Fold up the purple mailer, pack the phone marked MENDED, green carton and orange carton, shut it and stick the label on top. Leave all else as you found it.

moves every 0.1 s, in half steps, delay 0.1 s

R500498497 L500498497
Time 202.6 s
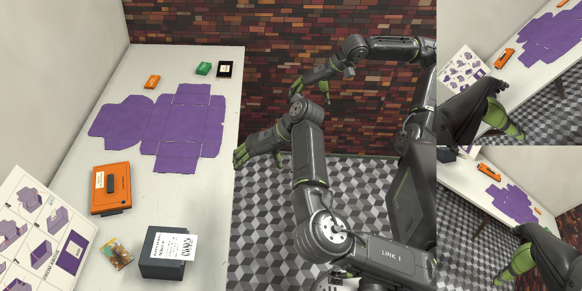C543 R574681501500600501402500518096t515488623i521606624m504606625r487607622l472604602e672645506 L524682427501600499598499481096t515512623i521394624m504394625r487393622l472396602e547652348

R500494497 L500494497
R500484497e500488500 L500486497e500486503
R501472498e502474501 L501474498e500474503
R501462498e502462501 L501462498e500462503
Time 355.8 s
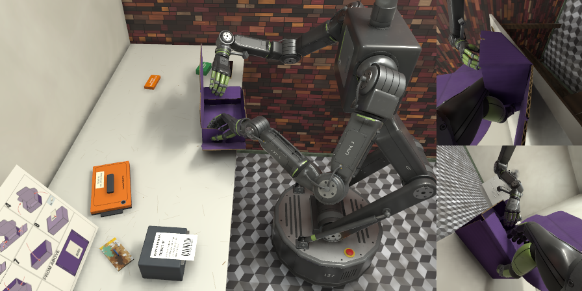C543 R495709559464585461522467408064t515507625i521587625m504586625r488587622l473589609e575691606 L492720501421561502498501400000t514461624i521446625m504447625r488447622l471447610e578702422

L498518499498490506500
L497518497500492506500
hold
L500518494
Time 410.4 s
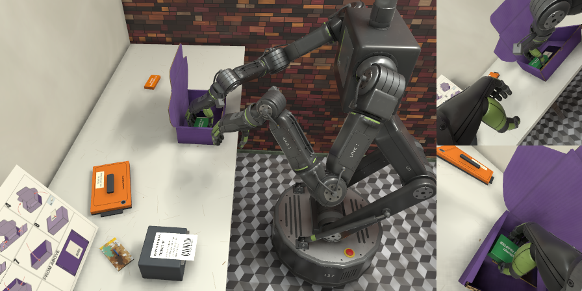C543 R478718515500600500401500511047t516513624i521576625m504575625r487574621l473573609e554681569 L506690461492600503591509459052t515487624i521420625m504420625r487420622l473417609e574698419

R503498505
hold
hold
hold
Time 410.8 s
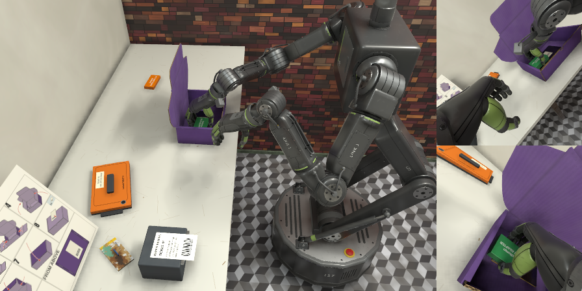C543 R478718515500600500401500511047t516513624i521576625m504575625r487574621l473573609e554681569 L506690461492600503591509459052t515487624i521420625m504420625r487420622l473417609e574698419

R502500501
R502504501
R503508500t498514498r501498500
R503508503
R503508503
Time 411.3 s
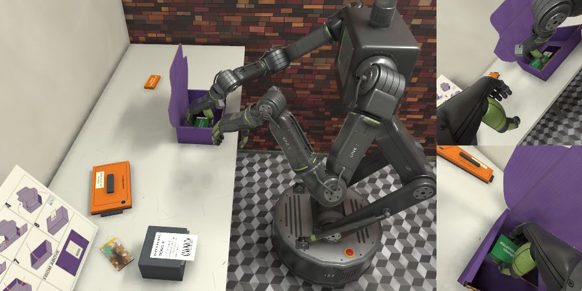C543 R478720515500600500401500511047t515513624i521575625m504575625r488574622l473573609e554682569 L506690461492600503591509459052t515487624i521420625m504420625r487420622l473417609e574698419

R502508501
R502508501
R502496501
Rt501515499i499493499r500497499
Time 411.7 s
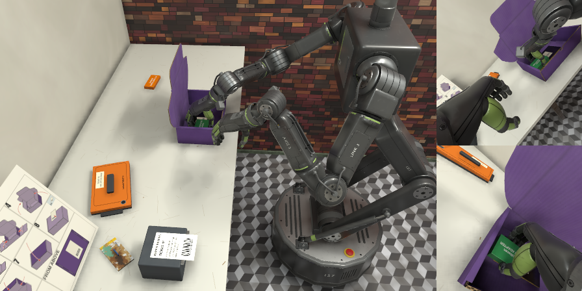C543 R478721515500600500401500511047t514513624i521575625m504575625r488574622l473573609e555682569 L507690461492600503591509459052t515487624i521420625m504420625r487420622l473417609e574698419

R502498501
hold
hold
hold
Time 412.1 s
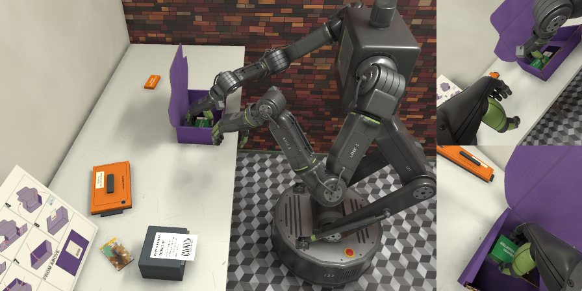C543 R478721515500600500401500511047t515513625i520575625m504575625r488574621l473573609e555682569 L506690461492600503591509459052t515487624i521420625m504420625r487420622l473417609e574698419

Rt501512499i500494500m501497500r500498500
Rt500504500i500498500m500499500r500499500
Rt500499500i500501500m500501500r500501500l500501500
Rt500497500i500503500m500503500r500503500l500503500
Rt500495500i500505500m500505500r500505500l500506500
hold
Rt500499500i500504500m500504500r500506500l500508500
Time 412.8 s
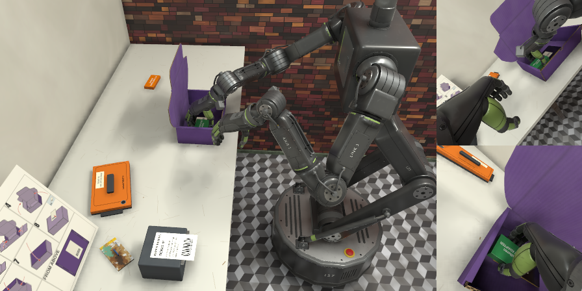C543 R478721515500600500401500511055t515509625i520579626m504579625r488578622l473577609e555682569 L506690461492600503591509459052t515487624i521420625m504420625r487420622l473417609e574698419

Rt500502500m500503500l500505500
Rl500505500
Rl500503500
hold
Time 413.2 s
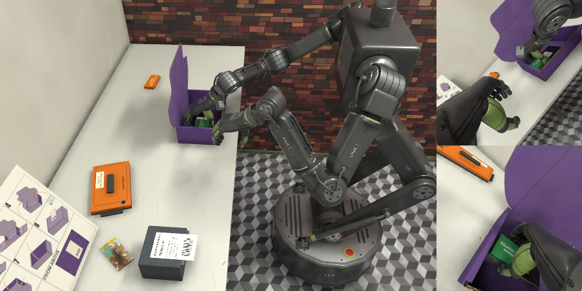C543 R478721515500600500401500511057t515510625i520582626m504582625r488583622l472585609e555682569 L506690461492600503591509459052t515487624i521420625m504420625r487420622l473417609e574698419

Rt500501500i501500500
hold
R502494501
R502474501
R503448503
R506416508
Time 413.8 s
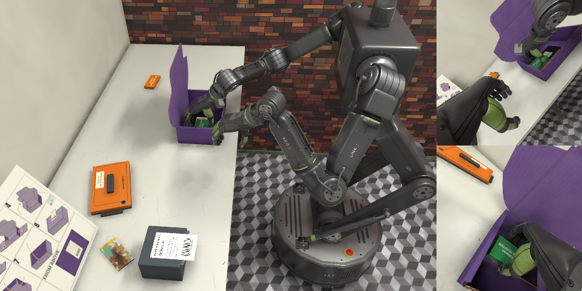C543 R478717515500600500401500511057t515511625i521582626m504582625r488583622l472585609e554682569 L506690461492600503591509459052t515487624i521420625m504420625r487420622l473417609e574698419

R510394516499498502500
R528410544500494503500
R547440578500490503500e510500584
R558468601500490503500
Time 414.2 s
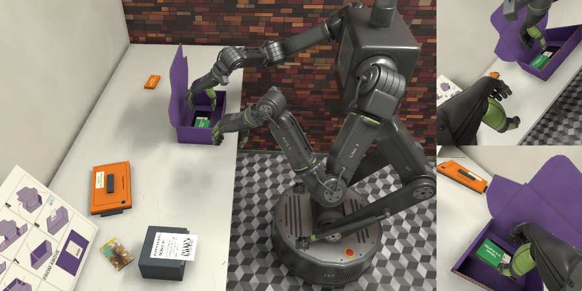C543 R483697524498600499400498506057t515511625i521582626m504582625r488583622l472585609e553677580 L506690461492600504591509459052t515487624i521420625m504420625r487420622l473417609e574698419

R563484608500488503500
R563490608500488503500
R562490607502488501500
R563492605502486501500
